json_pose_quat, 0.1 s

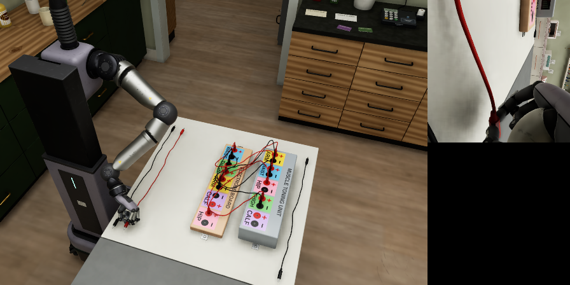R -335 -392 24, -64 -4 -77, 5 -100 0, 2, tips 14 29 91, 16 48 92, 6 37 53, -8 34 48. Base. Camera -943 -949 1185, 67 25 -69, 35 -94 1
{"arm": {"position": [-0.335, -0.392, 0.024], "rotation": [0.011, 0.940, 0.023, -0.339], "gripper": 0.002, "thumb": [0.014, 0.029, 0.091], "index": [0.016, 0.048, 0.092], "middle": [0.006, 0.037, 0.053], "ring": [-0.008, 0.034, 0.048]}, "base": [0.000, 0.000, 0.000]}

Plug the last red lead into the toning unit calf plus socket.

{"arm": {"position": [-0.312, -0.411, 0.070], "gripper": 0.000, "thumb": [0.016, 0.042, 0.083], "index": [0.018, 0.035, 0.083], "middle": [0.006, 0.038, 0.051], "ring": [-0.008, 0.035, 0.047]}}
